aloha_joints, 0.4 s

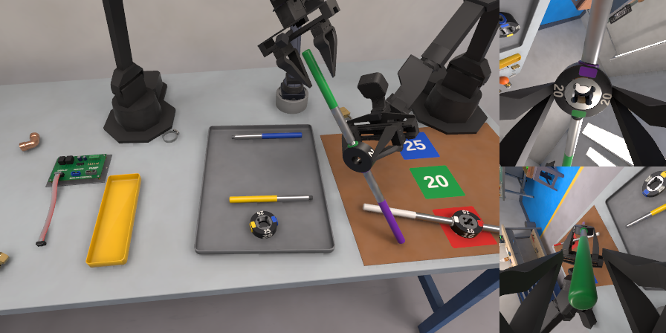R joints 63 10 68 -10 62 -86, 331 -6 318, 43 50 -76, -33 -69 -64, 48. L joints 55 13 126 20 -51 -46, 405 78 186, 78 -63 2, 53 66 54, 59. Camera 839 -132 647, -67 -1 -75, 2 100 -2
[0.952, 0.223, 2.197, 0.347, -0.895, -0.796, 0.90, 1.101, 0.182, 1.189, -0.176, 1.076, -1.506, 0.72]

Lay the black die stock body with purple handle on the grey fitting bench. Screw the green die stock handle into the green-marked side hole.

[0.952, 0.223, 2.197, 0.347, -0.895, -0.796, 0.75, 1.101, 0.182, 1.189, -0.186, 1.088, -2.363, 0.68]
